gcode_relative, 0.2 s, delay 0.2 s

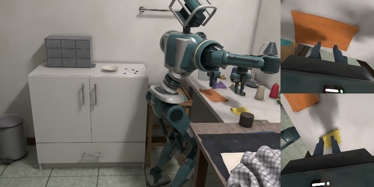R 328 -205 875, 2 -1 -100, 96 -29 2, 24. L 306 30 838, 3 -2 -100, -19 -98 1, 41. Base. Camera -842 -1400 1416, 36 87 -35, 93 -37 4

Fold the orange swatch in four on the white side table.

T1 G91 G1 X0.0 Y-8.5 Z2.5 A0.7 B1.7 C-0.5 S23.7
T2 G91 G1 X-1.2 Y-21.8 Z-6.2 A0.1 B0.4 C0.0 S40.8
